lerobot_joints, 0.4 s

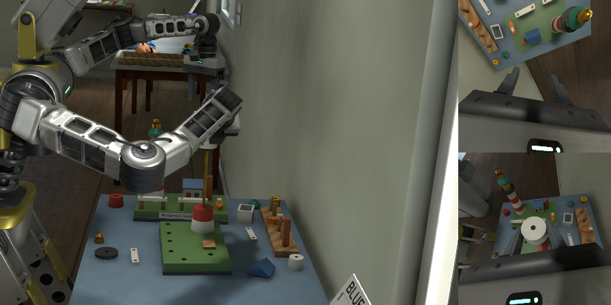R joints 72 30 -62 91 -70 70 -44, 454 21 271, -12 78 -62, 99 16 0, 46. L joints 119 56 -103 93 -73 100 -88, 450 300 316, 0 0 -100, -82 58 0, 60. Torso joints 392. Base. Camera 347 -1670 728, 9 96 -28, 100 -8 6
{"right_j1.pos": 72.0, "right_j2.pos": 29.8, "right_j3.pos": -61.8, "right_j4.pos": 91.4, "right_j5.pos": -70.4, "right_j6.pos": 70.2, "right_j7.pos": -44.4, "right_grip.pos": 42, "left_j1.pos": 118.7, "left_j2.pos": 55.6, "left_j3.pos": -103.0, "left_j4.pos": 93.5, "left_j5.pos": -73.3, "left_j6.pos": 99.7, "left_j7.pos": -87.8, "left_grip.pos": 54, "t1.pos": 391.9, "forward.pos": 0.0, "left.pos": 0.0, "turn_left.pos": 0.0}

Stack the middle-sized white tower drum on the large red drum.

{"right_j1.pos": 70.9, "right_j2.pos": 30.1, "right_j3.pos": -62.1, "right_j4.pos": 91.7, "right_j5.pos": -70.9, "right_j6.pos": 69.4, "right_j7.pos": -45.1, "right_grip.pos": 33, "left_j1.pos": 118.7, "left_j2.pos": 55.6, "left_j3.pos": -103.0, "left_j4.pos": 93.5, "left_j5.pos": -73.3, "left_j6.pos": 99.7, "left_j7.pos": -87.7, "left_grip.pos": 54, "t1.pos": 391.9, "forward.pos": 0.1, "left.pos": 0.0, "turn_left.pos": 0.0}
